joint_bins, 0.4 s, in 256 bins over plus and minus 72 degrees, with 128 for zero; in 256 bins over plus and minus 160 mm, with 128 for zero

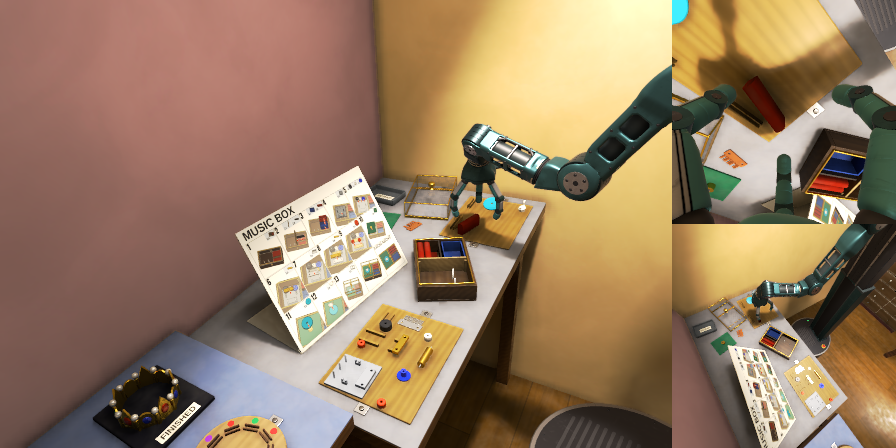R joints 3 24 82 -35 -87 -120, 539 -89 83, 0 0 -100, -39 92 0, 107, tips 0 -62 153, 54 31 152, -54 31 153. Torso joints 763. Base. Camera -16 1024 734, 63 -61 -48, -73 -67 -10

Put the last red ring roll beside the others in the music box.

128 128 127 128 128 129 185 128 128 128 128 128 128 128 128 128 128 128 128 128
